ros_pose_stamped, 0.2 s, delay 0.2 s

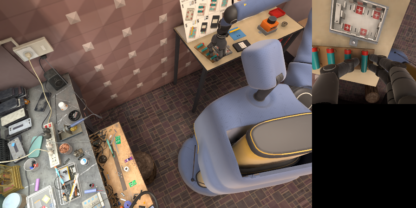R 601 -87 830, 0 1 -100, -89 -45 -1, 25, tips 0 -25 177, 15 23 178, -15 23 178. Base. Camera -238 426 1849, 47 -3 -88, -17 -98 -6
pose: {position: {x: 0.6006, y: -0.0867, z: 0.8300}, orientation: {x: -0.852, y: 0.524, z: 0.000, w: 0.004}}
gripper: {position: 0.0254}
thumb: {thumb_x: 0.0000, thumb_y: -0.0247, thumb_z: 0.1765}
index: {index_x: 0.0152, index_y: 0.0230, index_z: 0.1778}
middle: {middle_x: -0.0152, middle_y: 0.0235, middle_z: 0.1778}
base: {forward: 0.0000, left: 0.0000, turn_left: 0.000}

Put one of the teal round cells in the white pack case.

pose: {position: {x: 0.6007, y: -0.0868, z: 0.8288}, orientation: {x: -0.852, y: 0.524, z: 0.001, w: 0.004}}
gripper: {position: 0.0137}
thumb: {thumb_x: 0.0000, thumb_y: -0.0177, thumb_z: 0.1766}
index: {index_x: 0.0152, index_y: 0.0169, index_z: 0.1778}
middle: {middle_x: -0.0152, middle_y: 0.0162, middle_z: 0.1779}
base: {forward: -0.0001, left: -0.0001, turn_left: 0.000}
